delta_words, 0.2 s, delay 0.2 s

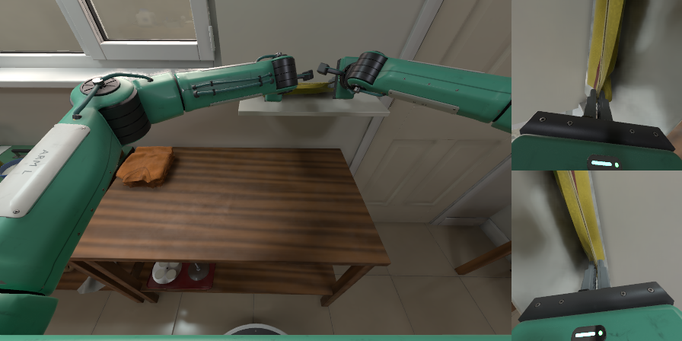R 264 279 699, -5 48 88, 3 -88 48, 4. L 45 287 697, -10 48 87, -4 87 -49, 4. Base. Head 0 45. Camera 680, 0 71 70, 100 0 0

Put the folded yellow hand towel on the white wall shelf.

R right 1 down 15 near 24 tipaway 1 open 2 L left 1 down 14 near 24 tipaway 1 open 2
